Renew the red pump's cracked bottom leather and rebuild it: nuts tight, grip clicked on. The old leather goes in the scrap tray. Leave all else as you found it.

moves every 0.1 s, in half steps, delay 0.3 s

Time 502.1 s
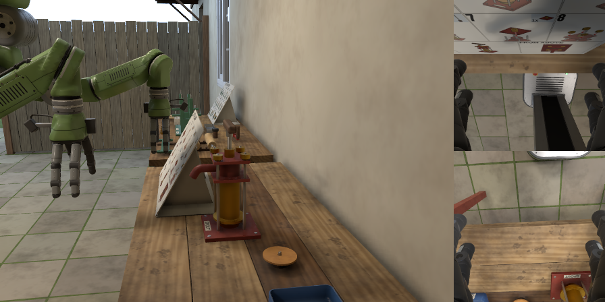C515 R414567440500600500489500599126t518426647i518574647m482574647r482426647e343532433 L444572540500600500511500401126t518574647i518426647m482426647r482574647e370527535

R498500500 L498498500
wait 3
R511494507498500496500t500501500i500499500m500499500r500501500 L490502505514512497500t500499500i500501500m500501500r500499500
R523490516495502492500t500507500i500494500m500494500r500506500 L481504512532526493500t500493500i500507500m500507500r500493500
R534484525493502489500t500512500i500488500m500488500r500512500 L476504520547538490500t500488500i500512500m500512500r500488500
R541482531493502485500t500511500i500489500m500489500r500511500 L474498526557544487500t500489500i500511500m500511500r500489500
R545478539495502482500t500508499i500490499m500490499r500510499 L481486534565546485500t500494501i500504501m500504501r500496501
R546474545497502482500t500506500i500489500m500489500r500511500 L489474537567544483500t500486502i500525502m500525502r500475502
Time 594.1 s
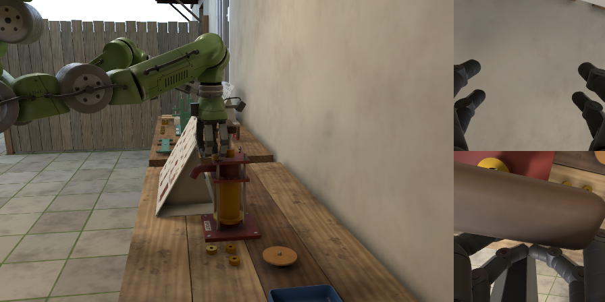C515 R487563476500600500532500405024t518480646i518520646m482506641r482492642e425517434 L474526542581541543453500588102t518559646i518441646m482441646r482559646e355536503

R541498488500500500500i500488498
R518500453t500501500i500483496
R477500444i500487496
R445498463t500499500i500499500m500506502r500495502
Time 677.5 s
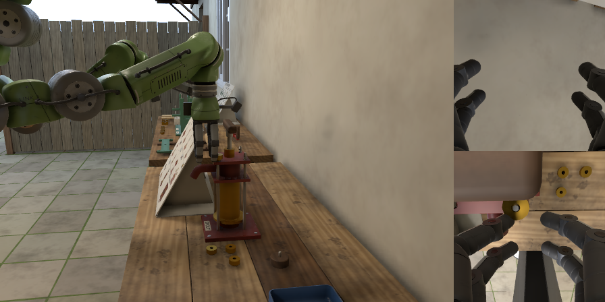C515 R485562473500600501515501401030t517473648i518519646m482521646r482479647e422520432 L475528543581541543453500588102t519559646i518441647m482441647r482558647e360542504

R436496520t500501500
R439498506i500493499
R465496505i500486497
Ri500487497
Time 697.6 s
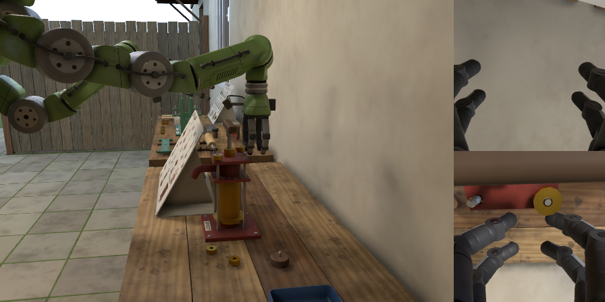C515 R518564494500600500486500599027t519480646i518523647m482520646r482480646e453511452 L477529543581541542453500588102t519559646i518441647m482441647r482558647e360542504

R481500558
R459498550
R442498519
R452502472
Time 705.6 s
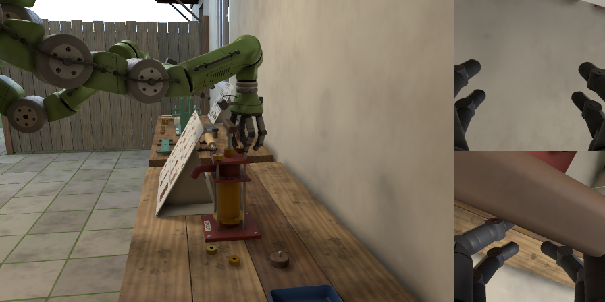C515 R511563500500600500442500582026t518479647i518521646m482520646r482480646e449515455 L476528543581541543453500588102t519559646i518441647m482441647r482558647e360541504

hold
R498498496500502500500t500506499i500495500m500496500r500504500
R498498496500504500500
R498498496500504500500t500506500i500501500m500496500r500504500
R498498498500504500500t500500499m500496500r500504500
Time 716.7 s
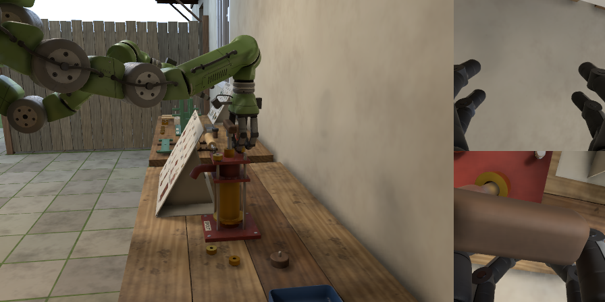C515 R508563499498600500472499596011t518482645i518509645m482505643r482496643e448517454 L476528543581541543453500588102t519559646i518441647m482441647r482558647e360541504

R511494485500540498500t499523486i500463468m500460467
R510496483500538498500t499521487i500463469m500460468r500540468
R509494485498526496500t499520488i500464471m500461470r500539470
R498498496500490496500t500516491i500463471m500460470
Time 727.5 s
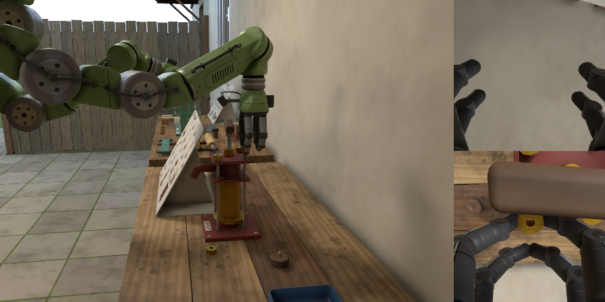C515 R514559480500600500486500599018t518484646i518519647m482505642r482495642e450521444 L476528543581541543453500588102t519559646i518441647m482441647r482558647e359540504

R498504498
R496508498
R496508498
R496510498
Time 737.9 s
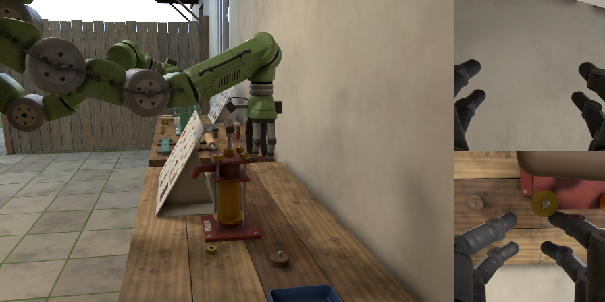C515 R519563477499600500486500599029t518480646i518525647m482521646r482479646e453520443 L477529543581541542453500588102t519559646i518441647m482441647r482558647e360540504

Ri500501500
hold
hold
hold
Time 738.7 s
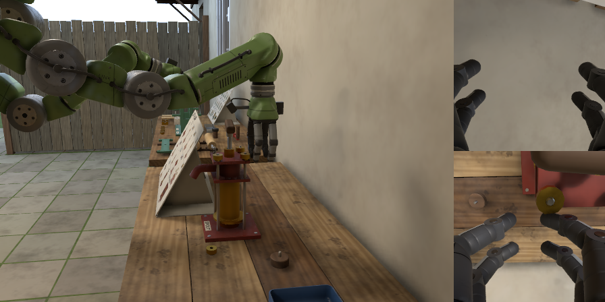C515 R520563476500600500486500599024t518479646i518519646m482521646r482479646e452521442 L477528543581541543453500588102t519559646i518441647m482441647r482558647e359540504

Ri500503501
R494498501
R487498527
R479498556
R459498554
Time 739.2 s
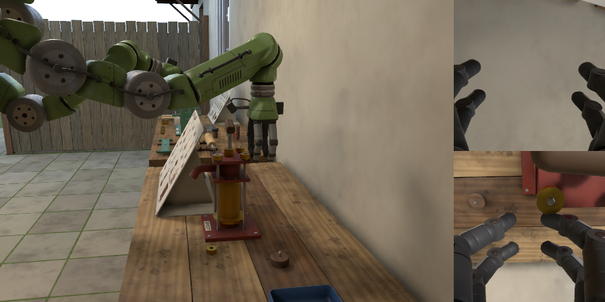C515 R520563476500600500486500599024t518479646i518520646m482521646r482479646e452521442 L477528543581541543453500588102t519559646i518441647m482441647r482558647e359540504

R439496527i500499500
R447500483
R478500450t501513498
R525498448t501511498
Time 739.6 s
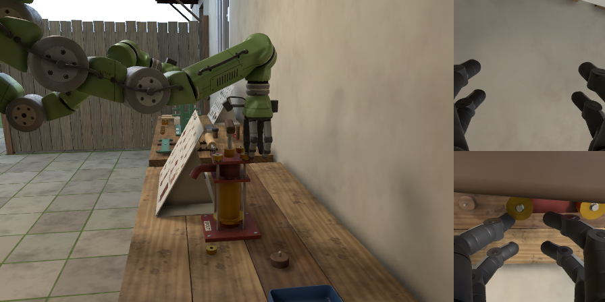C515 R515563484501600499485501599036t517471648i518522647m482521646r482479646e449522446 L477528543581541542453500588102t519559646i518441647m482441647r482558647e359540504

R555500473t500502499
R547500514t500499500i500496499
R520500546i500489497
R471500548i500493498
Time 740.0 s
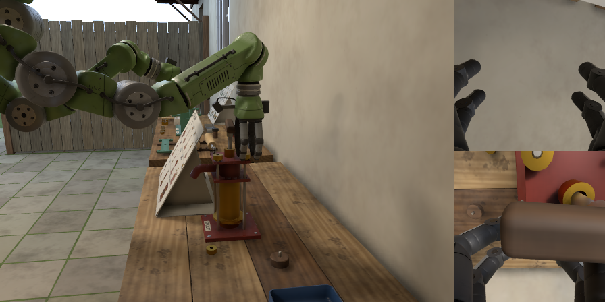C515 R513563477500600501485499599030t519481646i518528648m482521646r482479646e450523443 L476528543581541543453500588102t519559646i518441647m482441647r482558647e359540504

R439496525t500499500i500498499
R443498483i500500501
R466498451t502508498
R515494449t502510498
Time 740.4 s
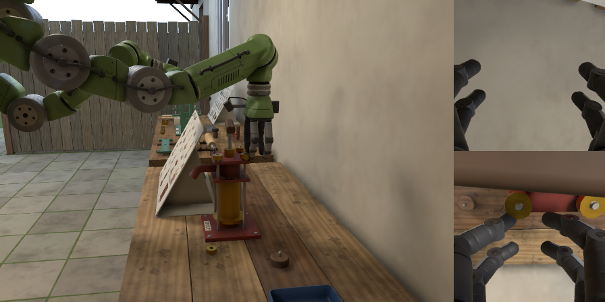C515 R516563484500600499485501599030t517474648i518520646m482521646r482479646e449522446 L478529543581541542453500588102t519559646i518441647m482441647r482558647e360540504

R551496473t501503500
R549502515t500500501
R524502546i500489497
R475502548t500499500
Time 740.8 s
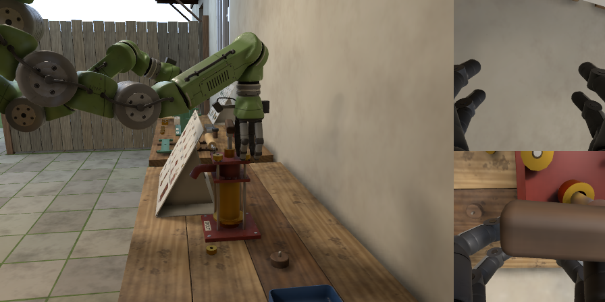C515 R513562477500600501485499599031t518480646i518527648m482521646r482479646e450523443 L475527543581540543453500588102t519559646i518441647m482441647r482558647e359540504

R440496523i500498499
R443496483
R468496451t502510497i500501500
R519494449t501510497
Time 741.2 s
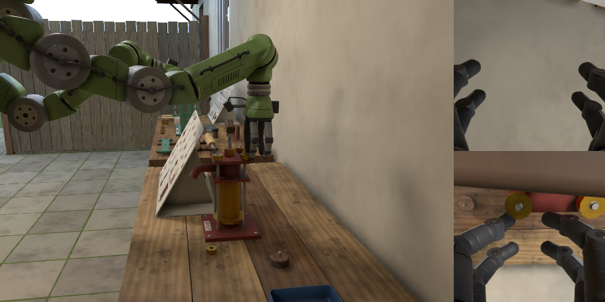C515 R517563484500600499485501599028t518476648i518520646m482521646r482479646e451519447 L478529543581541542453500588102t519559646i518441647m482441647r482558647e360540504

R555500473t500502499
R551502517498492500500t500499501i500497500
R522502548498482500500i500489498
R485502537500474500500
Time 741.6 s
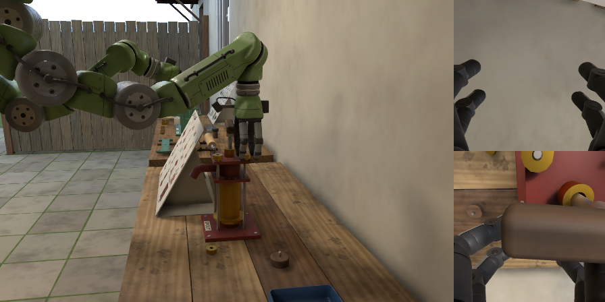C515 R513562477500600501485499599030t519481645i518527647m482521646r482479646e450523443 L475528543581541543453500588102t519559646i518441647m482441647r482558647e359540504

R464494499502472498500i500498499
R466494481502474498500i500500501
R479494490500474500500
R492496497500482500500i500501500
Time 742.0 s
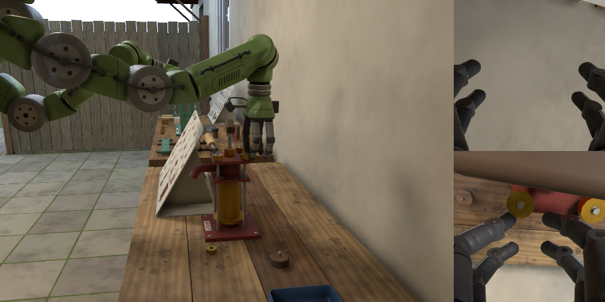C515 R517563483499600499472500596025t519479647i518520646m482521646r482479646e450522446 L478529543581541542453500588102t519559646i518441647m482441647r482558647e360541504

R498502500500492500500
R500502500t499501499
hold
hold
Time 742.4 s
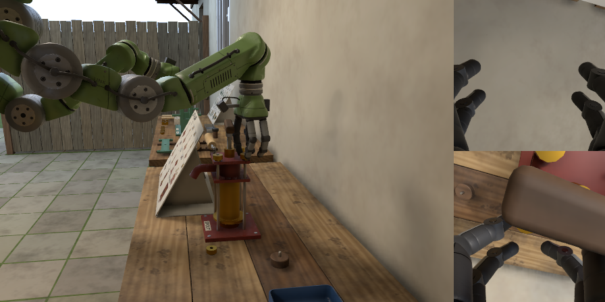C515 R513562482500600500458500591026t519478647i518521647m482521646r482479646e449523445 L476528542581541543453500588102t519559646i518441647m482441647r482558647e359540504

hold
Rt500502500
R498498496
Rt501502500
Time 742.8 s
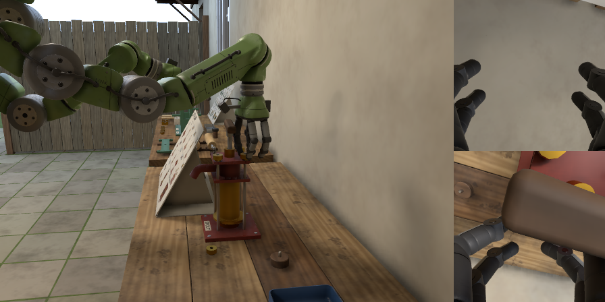C515 R513563482500600500457500590027t518478646i518521646m482521646r482479646e449523445 L477528543581541543453500588102t519559646i518441647m482441647r482558647e359540504

hold
hold
hold
R496498498500502500500i500496500m500496500r500504500
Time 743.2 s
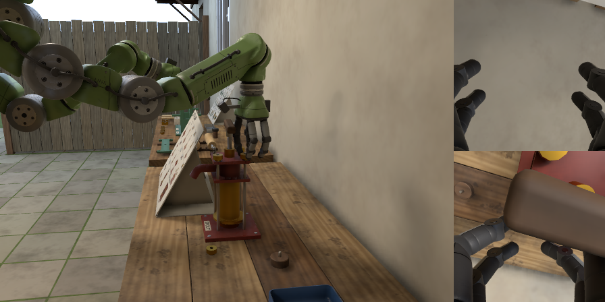C515 R513563482500600500457500590026t518479647i518521646m482521646r482479646e449523445 L476528543581541543453500588102t519559646i518441647m482441647r482558647e359540504

R498498498500504500500t499500500i500491500
R498498498500504500500t499500500i500496500m500495500r500504500
Ri500501500m500495500r500504500
R498498498500502500500t500501500m500495500r500504500
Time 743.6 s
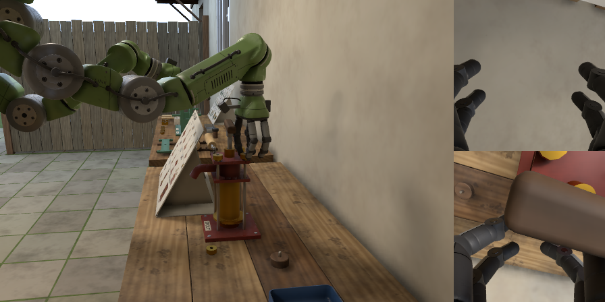C515 R513563482500600500458500591024t519479647i518520646m482519646r482481646e449523445 L476528543581541543453500588102t519559646i518441647m482441647r482558647e359540504

R498498498500504500500i500498499m500499500r500502500
R498498498t501515494i500477491m500481491r500519491
R498498498500506500500t501529485i500459476m500464476r500536477
R498498496500518500500t500538477i500449462m500457464r500543465
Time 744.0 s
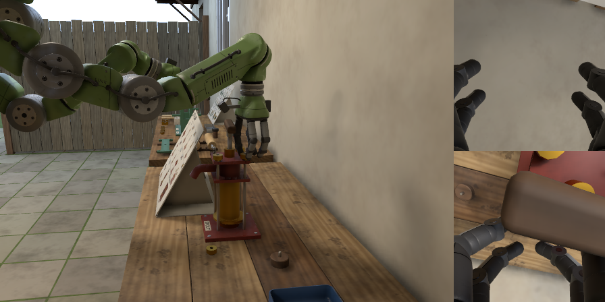C515 R513563482500600500460500592025t518479647i518520647m482513646r482486646e449523445 L476528543581541543453500588102t519559646i518441647m482441647r482558647e359540504

R501496492500532498500i500451463m500463469r500537470
R501496492500538498500i500451463m500463470
R505496492500540498500
R505496492500542500500t500535479
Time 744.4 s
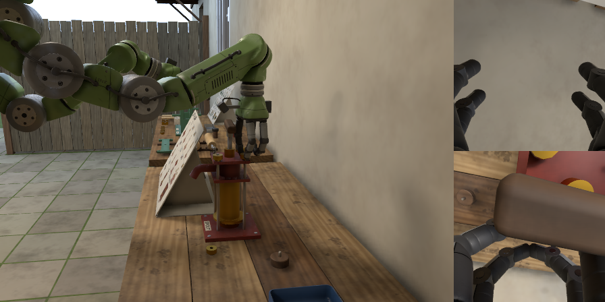C515 R513563481499600500469500595018t519482645i518516646m482504642r482495642e449523445 L476528543581541543453500588102t519559646i518441647m482441647r482558647e359540504

R505494490500542500500
R505494490500542498500
R505496490500542498500
R505496488500542498500
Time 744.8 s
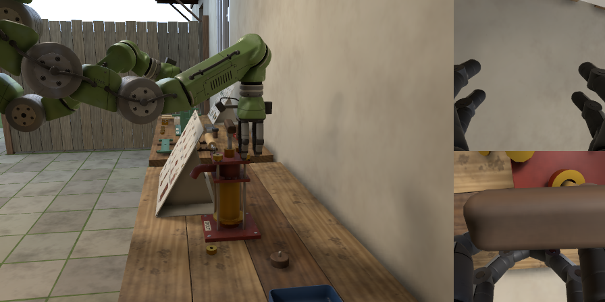C515 R513563480499600500497500600016t518483645i518516646m482504642r482495642e449524444 L476528543581541543453500588102t519559646i518441647m482441647r482558647e360540504

R505494488500540500500
R505496490500528500500
hold
hold
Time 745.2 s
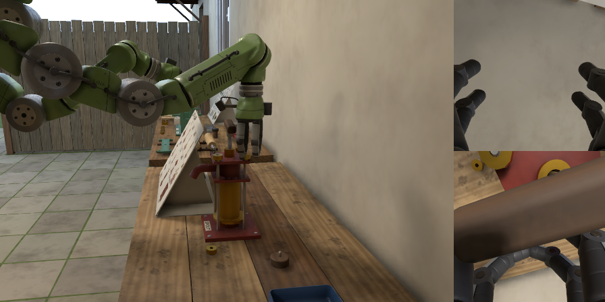C515 R512563479499600500527500596016t517483645i518515646m482504642r482495642e449525444 L476528543581541543453500588102t519559646i518441647m482441647r482558647e360540504

R507494493498500498500t501527485i500460475m500470479r500530479
R507494493498498498500t500510496i500485494m500489494r500511494
R507494493500498498500t500499500i500500501m500500501r500500501
R507496493500494498500t500499500i500501500m500501500r500499500
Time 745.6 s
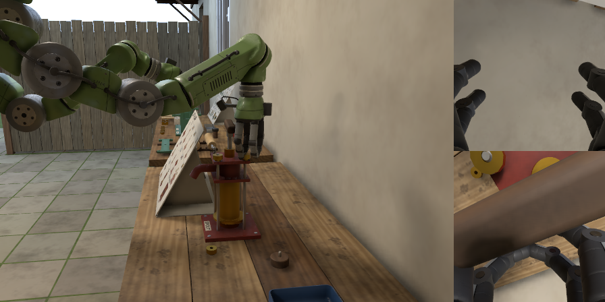C515 R512563479499600500532500595016t517483645i518515646m482504642r482495642e449525443 L476528543581541543453500588102t519559646i518441647m482441647r482558647e360540504

R506496497500472498500t500499500m500501500r500499500
R504498504500448500500t500499500i500500499m500501499r500499499
R499498508500434500500t500495500i500503499m500507501r500493501
R495496510500432500500t501493500i500504499m500513502r500487502
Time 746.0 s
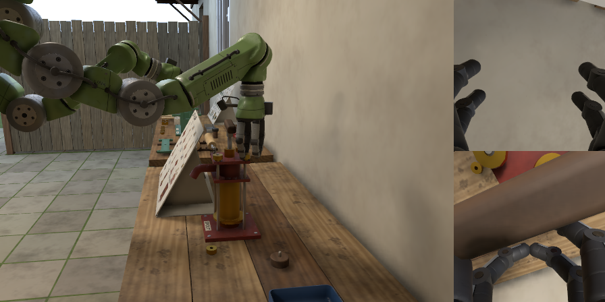C515 R514563479500600500522500598023t517481646i518520647m482507643r482493643e449525444 L477528543581541542453500588102t519559646i518441647m482441647r482558647e360540504

R493498509500432500500i500504499m500513503r500487503
R493498507500438500500t501499501i500502500m500510503r500490503
R496498504500460500500t500502501m500506502r500494502
Rm500504501
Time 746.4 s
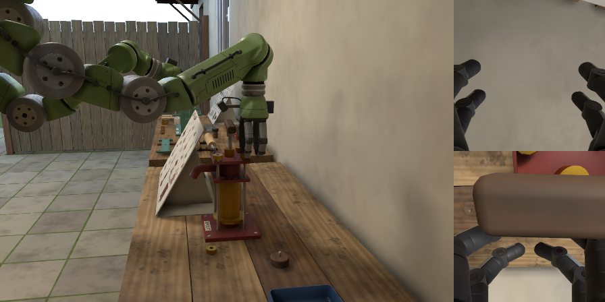C515 R514563481500600500480500598032t518475646i518523646m482515644r482484644e449523444 L477528543581541542453500588102t519559646i518441647m482441647r482558647e360540504

Rt500501500
R496498498r500499500
Rr500499500
Rt500503500i500498500m500497500r500502500
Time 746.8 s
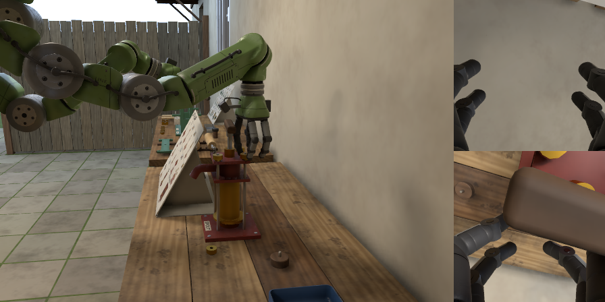C515 R513563482500600499458500591033t518476647i518525646m482524646r482477646e449522445 L476528543581541543453500588102t519559646i518441647m482441647r482558647e359540504

Rt500508500i500493500m500492500r500508500
R498498498500502500500t500512500i500489500m500488500r500511500
R498498498500504500500t500502500i500495500m500496500r500504500
R496498498502504500500t500509495i500487494m500487494r500513494
R496500498502504498500t500524487i500467482m500470482r500530482
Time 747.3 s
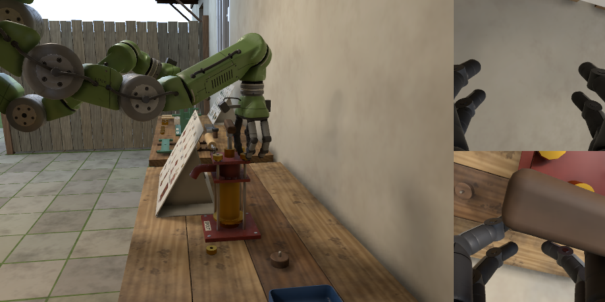C515 R513563482500600499458500591024t518480647i518521646m482519647r482480646e449523445 L476528543581541543453500588102t519559646i518441647m482441647r482558647e359540504

Rt500536477i500454466m500458467r500542467
R498496498500502500500m500466474r500533474
R498496498500506500500t500537478i500453466m500465474r500534475
R498496496500518500500t500536478
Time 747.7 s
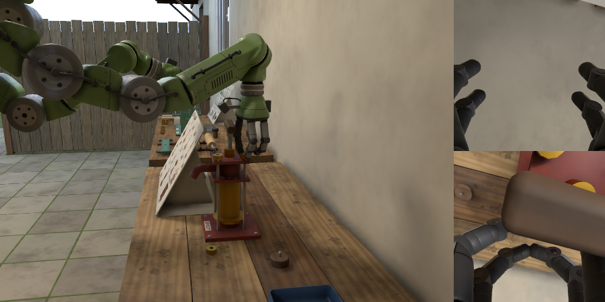C515 R513563481500600500461500592018t518483645i518517645m482505640r482495640e449523445 L477528543581541543453500588102t519559646i518441647m482441647r482558647e359540504

R499496494500532500500m500466474
R499496494500540500500
R499496494500540500500
R499496492500542500500
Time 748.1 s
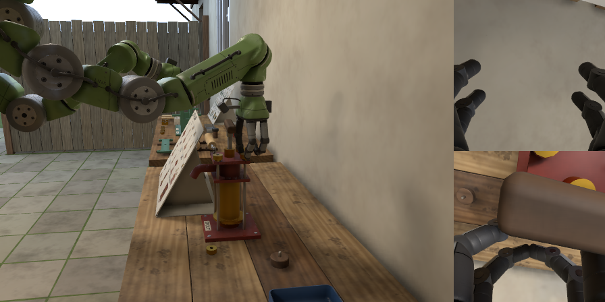C515 R514563481500600500469500595018t518484645i518517645m482504641r482495641e449523445 L476528543581541543453500588102t519559646i518441647m482441647r482558647e359540504

R499496492500540500500
R499496494500532500500
R498496496500522500500
R498496496500518500500
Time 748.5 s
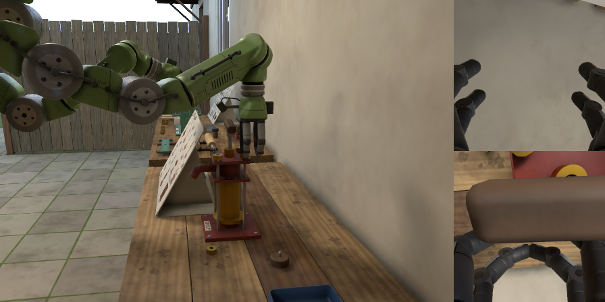C515 R514563480500600500496500600018t517484645i518517645m482504641r482495641e449524444 L476528543581541543453500588102t519559646i518441647m482441647r482558647e359540504

R498496496500516500500
R498496496500516500500
R496496496500516500500
R496496496500516500500i499452466r500535474
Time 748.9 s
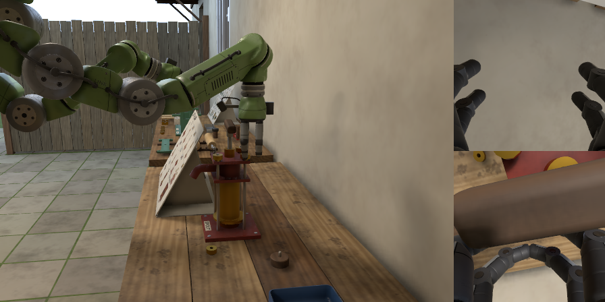C515 R514563479500600500511500599018t516484645i518517645m482504641r482495641e449525444 L476528543581541543453500588102t519559646i518441647m482441647r482558647e359540504

R498496496500516500500i499452466
R496496496500516500500t503536478i499452465
R496496496500518500500i498452465
R496496496500518500500i498452465
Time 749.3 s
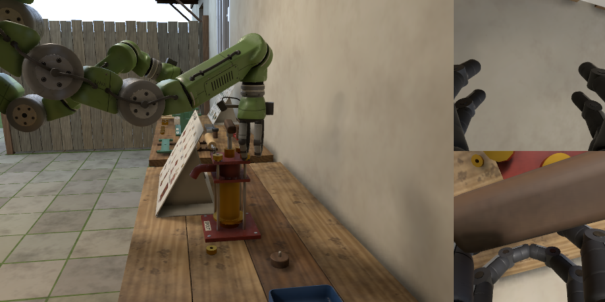C515 R514563479500600500520500598018t516484645i518517645m482504641r482495641e449525443 L477528543581541543453500588102t519559646i518441647m482441647r482558647e359540504

R496496496500516500500i498452465
Ri498452465
Ri498452465
Ri498452465
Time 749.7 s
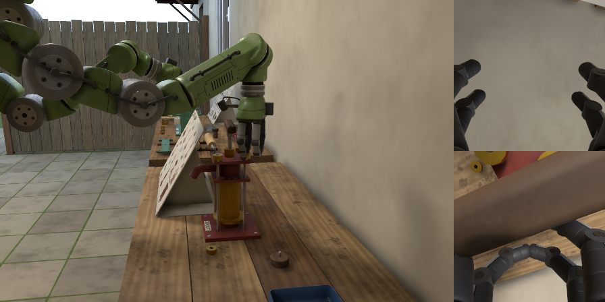C515 R514563478500600500529500596018t517484645i518517645m482504641r482495641e449525443 L477528543581541543453500588102t519559646i518441647m482441647r482558647e359540504

Ri498452465
Ri498452465
Ri498452465
R498496498i498452465
Ri497452465
Ri497452465
Ri497452465
Ri497452465
Ri497452465
R498494496t501520492i498472487m500480489r500520489
Rt499500500i500499500m500499500r500501500
R498494498t500499500i500501500m500501500r500499500
R498494498500504500500t501499499
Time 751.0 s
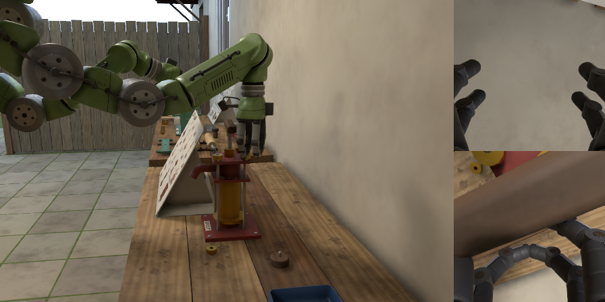C515 R514563478500600500531500595018t517483645i518518645m482505641r482495641e449525443 L476528543581541543453500588102t519559646i518441647m482441647r482558647e359540504

R496494498t501499499i500501499m500501499r500499499
R496494498t500499499i500501499m500501499r500498499
R498484498500488500500t500493500i500507500m500512502r500488502
R498464500500468500500t501493501i500507501m500515504r500485504
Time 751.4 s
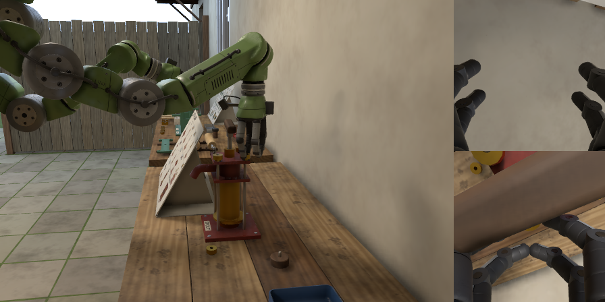C515 R514562478500600500532500595024t517480646i518520646m482507642r482493642e449525443 L476528543581541543453500588102t519559646i518441647m482441647r482558647e359540504

R503460484500448500500t501496501i500504501m500515504r500486504
R514474453500436500500t501499501r500491503
R519494421500438502500m500505502
R513508401500450500500m500503501r500497501
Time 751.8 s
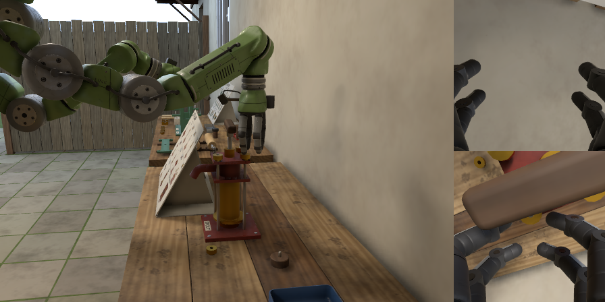C515 R514557478500600500518500598036t518474646i518526646m482518644r482481644e450523444 L476528543581541543453500588102t519559646i518441647m482441647r482558647e359540504

R496524413500448500500
R477538448500432500500
R466548479498416500500
R460550496498412500500
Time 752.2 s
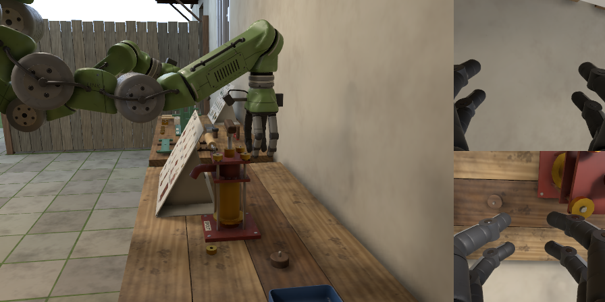C515 R517558460500600501472499596036t518474646i518526646m482526647r482474646e450523434 L477528543581541542453500589102t519559646i518441647m482441647r482558647e359540504

R459550504498410500500
R461552504500410500500
R462552502500410500500
R462552500500412500500
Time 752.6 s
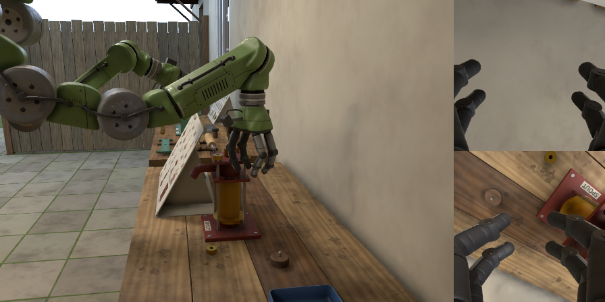C515 R511567458500600500427500568036t518474646i518526646m482526647r482474647e444529431 L476528543581541543453500588102t519559646i518441647m482441647r482558647e359540504

R462550498500412500500
R462550497500410500500
R462548495500410500500
R463550491500412500500
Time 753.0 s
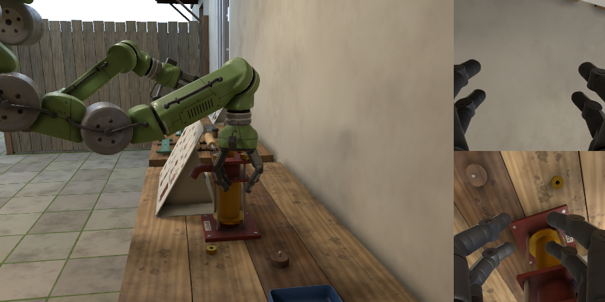C515 R503578459500600500400500510036t518474646i518526646m482526647r482474647e436536430 L477528543581541543453500588102t519559646i518441647m482441647r482558647e360540504

R463548487500412500500
R463550485500410500500
R463548485500410500500
R463550485500410500500
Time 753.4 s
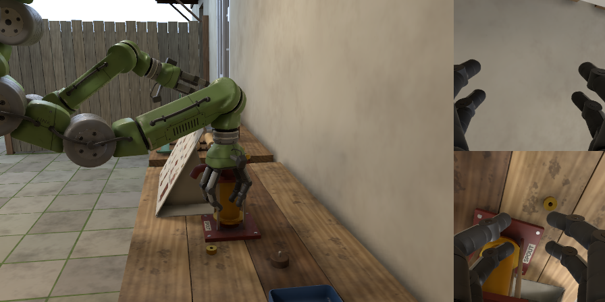C515 R496589457500600500415500448036t518474646i518526646m482526647r482474647e428542427 L476528543581541543453500588102t519559646i518441647m482441647r482558647e360540504

R465548485500414500500
R465546487500416500500
R471538489500428500500
R477530490500444500500
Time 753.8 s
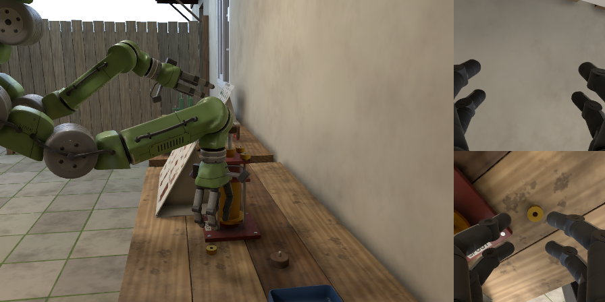C515 R488601454500600500471500404036t518474646i518526646m482526647r482474647e418547423 L476528543581541543453500588102t519559646i518441647m482441647r482558647e360540504

R485518493500466500500
R492508497500484500500
hold
hold
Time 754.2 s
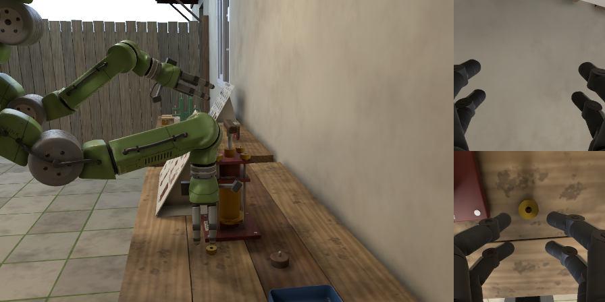C515 R483608452500600500513500401036t518474646i518526646m482526647r482474647e413550421 L476528543581541543453500588102t519559646i518441647m482441647r482558647e360540504

hold
hold
hold
R500500500
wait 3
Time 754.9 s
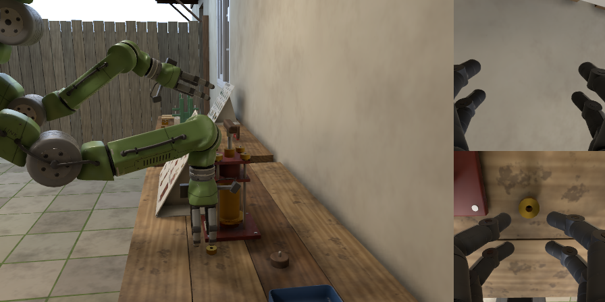C515 R483608452500600500515500401036t518474646i518526646m482526647r482474647e413550421 L476528543581541543453500588102t519559646i518441647m482441647r482558647e360540504

R500514498
R500526498502502500500
R498530498
R500524498
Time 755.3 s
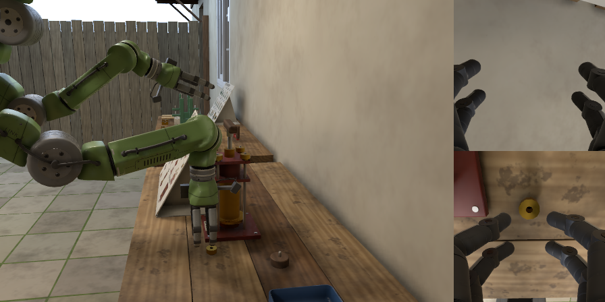C515 R483609452500600499515499401036t518474646i518526646m482526647r482474647e413550421 L476528543581541543453500588102t519559646i518441647m482441647r482558647e360540504

R498522500
R498520500
hold
R498504500
